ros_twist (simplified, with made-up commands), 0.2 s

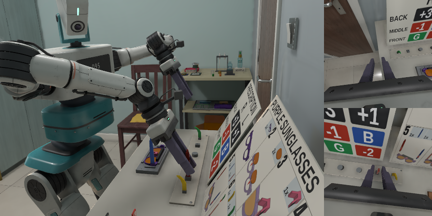R 566 -177 47, 50 9 -86, 16 -99 0, 26. L 438 214 152, 49 7 -87, 16 -99 1, 27. Base. Camera 784 -831 438, -39 87 -29, 92 39 -6

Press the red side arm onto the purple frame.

right_twist: {linear: {x: 0.020, y: 0.000, z: -0.030}, angular: {x: 0.00, y: 0.00, z: 0.00}}
right_gripper: {position: 0.026}
left_twist: {linear: {x: 0.000, y: 0.000, z: 0.000}, angular: {x: 0.00, y: 0.00, z: 0.00}}
left_gripper: {position: 0.027}
cmd_vel: {linear: {x: 0.000, y: 0.000}, angular: {z: 0.00}}
